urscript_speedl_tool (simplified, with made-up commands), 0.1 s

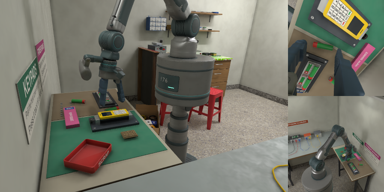R -158 299 733, -14 98 -11, -78 -18 -60, 77. Base. Camera 351, 1 34 94, 100 -3 0

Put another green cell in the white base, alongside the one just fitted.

speedl(in_tool([0.000, 0.000, 0.000, 0.00, 0.00, 0.00]), a=5)
rq_move(37)
set_base([0.000, 0.000, 0.00])
